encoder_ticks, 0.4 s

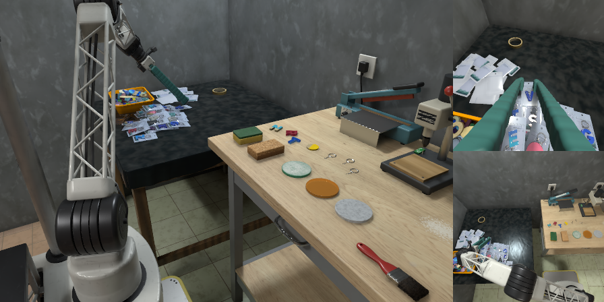R joints -70 42 77 -45 53 91, 651 940 810, 61 4 -79, 7 -100 0, 35. Torso joints 232. Camera 70 -760 1421, 40 79 -47, 89 -46 -2
1254,2530,2922,1541,2649,3087,35,232

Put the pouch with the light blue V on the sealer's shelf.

1241,2524,2932,1540,2659,3097,68,232
